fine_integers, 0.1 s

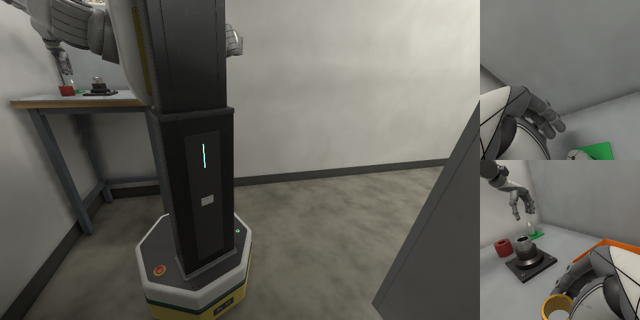R 499 22 969, -11 69 -72, 99 17 0, 33, tips 15 27 134, 26 75 135, 7 77 135, -11 47 60. L 842 354 991, 0 0 -100, -100 2 0, 65, tips 12 -10 134, 25 -91 136, 6 -91 135, -11 -92 131. Base. Camera -693 218 1022, 74 -51 -43, -56 -83 1
49866,2158,96913,-15967,-18941,-6500,3276,1471,2678,13355,2603,7452,13473,737,7696,13498,-1081,4684,6039,84245,35409,99120,21981,-22415,-33,6457,1200,-1038,13394,2470,-9099,13581,627,-9132,13537,-1120,-9190,13109,0,0,0

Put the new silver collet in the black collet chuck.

49871,2166,96940,-15965,-18943,-6503,1801,1571,6280,11955,2377,5873,12985,569,5710,12718,-1080,4691,6041,84245,35419,99125,21981,-22415,-29,6281,1200,-1338,13394,2469,-9116,13582,627,-9032,13537,-1120,-9090,13109,8,18,0
